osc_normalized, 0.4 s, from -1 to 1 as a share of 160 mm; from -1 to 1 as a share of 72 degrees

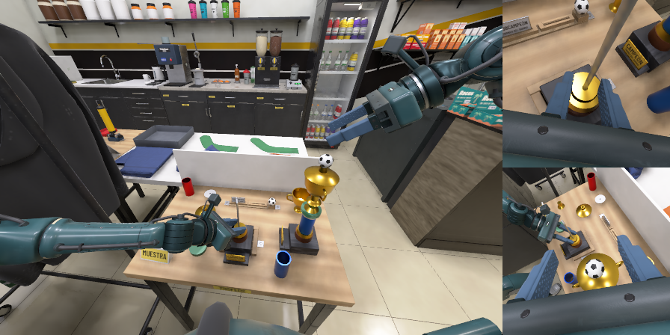R 416 -246 417, 42 64 -64, 84 -54 0, 74. L 452 -29 95, 44 -66 -61, -83 -56 0, 31. Base. Camera 116 -15 559, 81 -14 -57, -17 -99 0

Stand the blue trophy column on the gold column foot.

[0.000, 0.000, 0.000, 0.000, 0.000, 0.000, -0.34, -0.001, -0.003, -0.031, 0.000, 0.000, 0.000, 0.12, 0.000, 0.000, 0.000]
